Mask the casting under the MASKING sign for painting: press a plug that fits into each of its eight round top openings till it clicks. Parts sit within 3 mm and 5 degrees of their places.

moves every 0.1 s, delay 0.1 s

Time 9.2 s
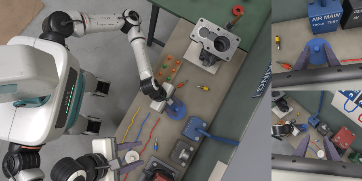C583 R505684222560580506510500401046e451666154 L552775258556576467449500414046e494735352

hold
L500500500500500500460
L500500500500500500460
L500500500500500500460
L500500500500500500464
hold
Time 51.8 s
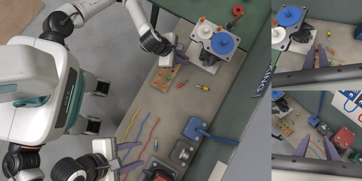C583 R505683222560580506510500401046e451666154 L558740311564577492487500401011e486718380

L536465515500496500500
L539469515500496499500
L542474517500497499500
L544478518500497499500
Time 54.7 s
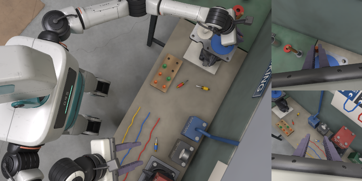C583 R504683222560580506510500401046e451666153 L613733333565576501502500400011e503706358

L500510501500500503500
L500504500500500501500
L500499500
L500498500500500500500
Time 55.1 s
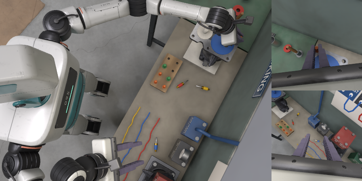C583 R505684222560580506510500401046e451666154 L613733333564577501502500400011e503706358

hold
hold
L500499500500500500517
L500500500
hold
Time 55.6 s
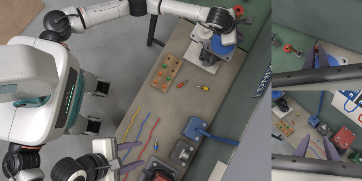C583 R505683222560580506510500401046e451666154 L613733333564577501502500400011e503706358

hold
hold
L499500500
L499499500
L500498500
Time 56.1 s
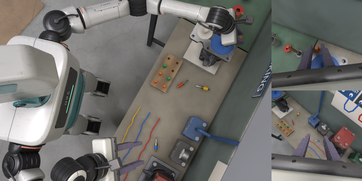C583 R505684222560580506510500401046e451666154 L612733333564577501502500400028e503706358

L500491500
L499483499
L494476497500501500500
L487473494500502500500
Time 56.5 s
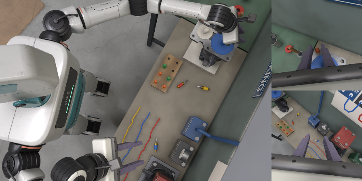C583 R505684222560580506510500401046e451666154 L612727333564577501502500400028e504704358

L471480490500502500500
L457491485500503501500
L450502482500504501500
L448508481500504501500
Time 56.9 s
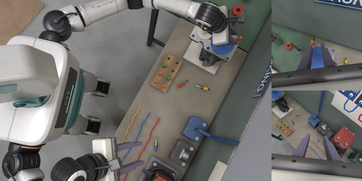C583 R505684222560580506510500401046e451666154 L598720327564577498498500400028e501704364

L448514481500504501500
L449517481500505502500
L450520481500505502500
L451522481500504502500
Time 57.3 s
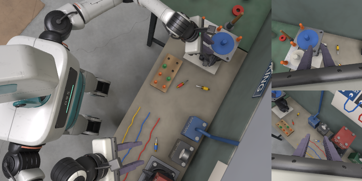C583 R505684222560580506511500401046e451666154 L576726319564577495491500400028e493709374

L452525481500504502500
L453528482500505502500
L454531483500505502500
L456534484500504502500
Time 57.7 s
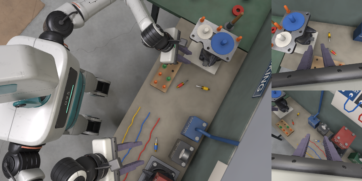C583 R505684222560580506510500401046e451666154 L555737311563577491484501401028e487714380

L460537485500504501500
L463541486500504501500
L469545488500504501500
L476548491500504501500
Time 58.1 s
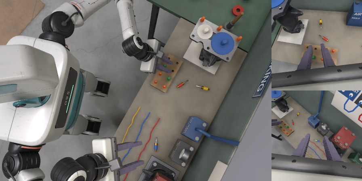C583 R505684222560580506510500401046e451666154 L538753305561578487479501402028e481720383

L486545495500504501500
L494539498
L498530499
L500520499
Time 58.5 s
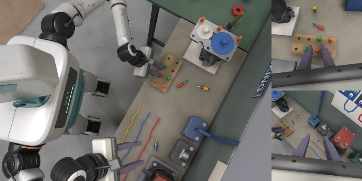C583 R505684222560580506510500401046e451666154 L533772303560579485475501403028e475727385

L500510500
hold
L500500500
hold
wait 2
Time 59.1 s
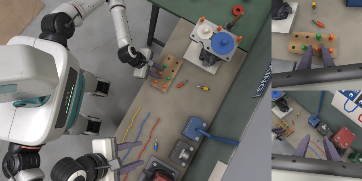C583 R505684222560580506510500401046e451666154 L533776303560579485475500403028e473728385

L500500500500500500472
hold
hold
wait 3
L500496500
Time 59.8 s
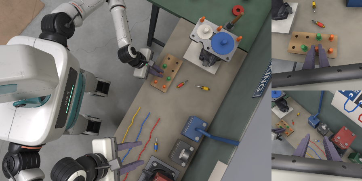C583 R505684222560580506510500401046e451666154 L533776303560579485475500403012e473728385

L500490500
L504479501
L510468502500499500500
L519463502500498501500
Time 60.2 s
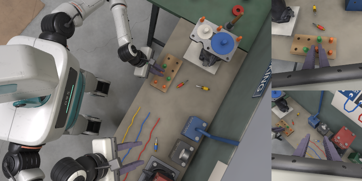C583 R505684222560580506510500401046e451666154 L534769303560579485475500403012e474727385

L528462503500498501500
L534464504500497500500
L537466505500497499500
L539468506500497499500
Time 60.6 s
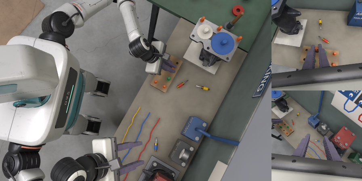C583 R505684222560580506510500401046e451666154 L546753304560579487478500402012e482722382

L540470505
L541472506500497499500
L542473506500497499500
L543474505500497499500
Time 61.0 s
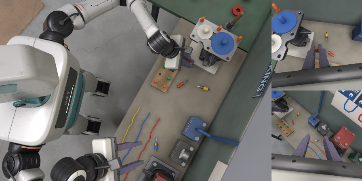C583 R505684222560580506510500401046e451666154 L564740307560579489482500402012e490718375

L544475505500497499500
L545477506500497499500
L545480506500498499500
L544484506500498499500
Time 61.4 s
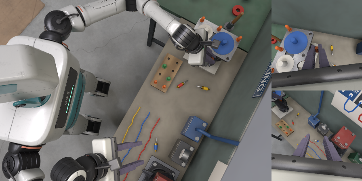C583 R505684222560580506510500401046e451666154 L583729310560579492486500401012e498712366

L542490506500497499500
L534499505
L520507503
L509508502500499499500
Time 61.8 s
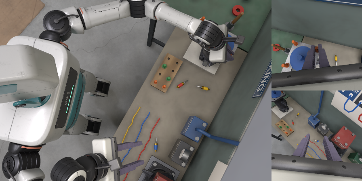C583 R505684222560580506510500401046e451666154 L599727312561579493489500401012e504706357

hold
hold
hold
hold
L500503500
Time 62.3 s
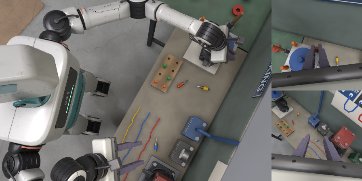C583 R505684222560580506510500401046e451666154 L601728312561579493490500401012e504707356

L501506500
L501507500
L500507500
L500508500
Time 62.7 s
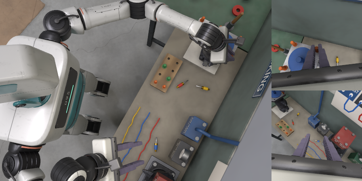C583 R505684222560580506510500401046e451666154 L601730312561579493490500401012e504708356

L500512501501500501500
L500516501501500502500
L500521502501500503500
L500523502
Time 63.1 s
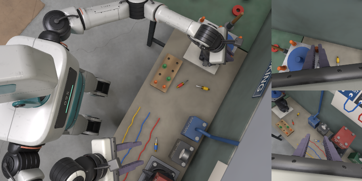C583 R505683222560580506510500401046e451666154 L601732312562578494490500401012e503709357

L500526502501499505500
L500526503
hold
L500516502501500504500
L500509501501500503500
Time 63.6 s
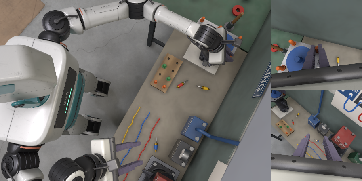C583 R504683222560580506510500401046e451666153 L601733312562578494490500401012e503709357

L500504500500500502500
L500499500500500501500
L500498500500500500500
hold
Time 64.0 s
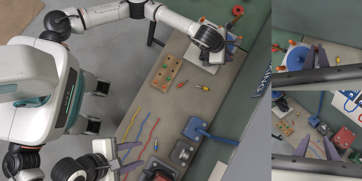C583 R505684222560580506510500401046e451666154 L601733312562579494490500401012e503709357

hold
L500499500500500500516
L500500500
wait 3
L500499500
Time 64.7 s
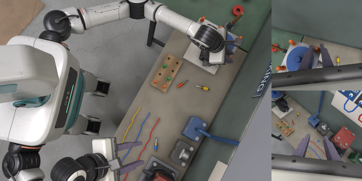C583 R505683222560580506510500401046e451666154 L601733312562579494490500401028e503709357

hold
L500498500
L500492500
L499486499
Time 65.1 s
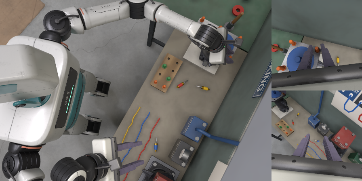C583 R505684222560580506510500401046e451666154 L601732312562579494490500401028e503709357

L496485498
L492488497500501500500
L481497493500503500500
L469509488500504501500
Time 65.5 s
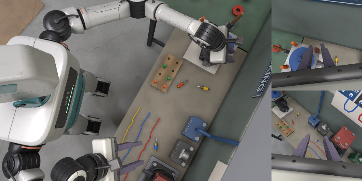C583 R505684222560580506510500401046e451666154 L599726311562578493489500401028e504706357

L461518484500504501500
L457522483500505501500
L456524483500505501500
L456525483500505501500
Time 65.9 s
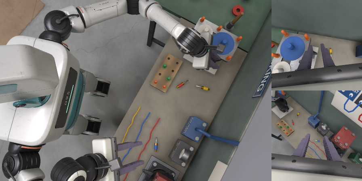C583 R505684222560580506510500401046e451666154 L583732305561579489483500402028e499712364

L456526483500505501500
L457527483500506501500
L458528483500506501500
L459529484500505501500
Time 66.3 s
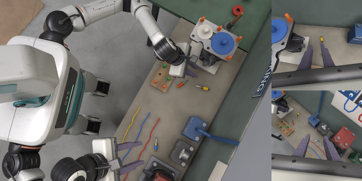C583 R505684222560580506510500401046e451666154 L564743297560579485475500403028e493719370

L459530484500505501500
L461532484500505501500
L464534486500505501500
L469535488500505501500
